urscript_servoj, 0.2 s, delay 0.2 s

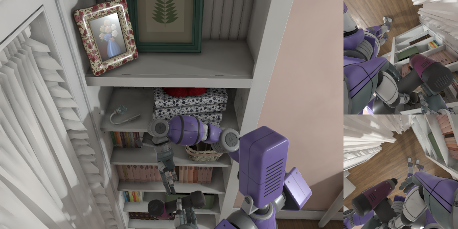R joints 135 -17 -94 37 -13 112 -81, 242 214 1453, -90 37 -24, 20 -15 -97, 77, tips 15 1 124, 24 93 125, 6 93 125, -10 41 66. L joints 94 114 -18 129 -24 84 13, 165 237 1457, 77 -64 -4, 19 16 97, 36, tips 17 -23 124, 20 -74 126, 3 -73 125, -13 -76 121. Torso joints 542. Camera -147 557 2285, 55 -50 -68, -68 -73 -1
servoj([2.3559, -0.3000, -1.6482, 0.6429, -0.2222, 1.9580, -1.4204]) # right
rq_move(50) # right
set_thumb([0.015, 0.001, 0.124]) # right
set_index([0.024, 0.093, 0.125]) # right
set_middle([0.006, 0.093, 0.125]) # right
set_ring([-0.010, 0.041, 0.066]) # right
servoj([1.6462, 1.9916, -0.3142, 2.2545, -0.4170, 1.4717, 0.2325]) # left
rq_move(160) # left
set_thumb([0.017, -0.023, 0.124]) # left
set_index([0.020, -0.074, 0.126]) # left
set_middle([0.003, -0.073, 0.125]) # left
set_ring([-0.013, -0.076, 0.121]) # left
set_torso([0.542])

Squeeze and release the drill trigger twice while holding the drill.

servoj([2.4109, -0.2201, -1.6552, 0.7774, -0.2219, 1.8558, -1.3070]) # right
rq_move(49) # right
set_thumb([0.015, 0.000, 0.124]) # right
set_middle([0.006, 0.094, 0.125]) # right
servoj([1.7041, 1.9471, -0.2810, 2.3200, -0.5009, 1.4829, 0.1011]) # left
rq_move(199) # left
set_thumb([0.012, -0.064, 0.106]) # left
set_index([0.020, -0.045, 0.116]) # left
set_middle([0.004, -0.057, 0.120]) # left
set_ring([-0.012, -0.071, 0.120]) # left
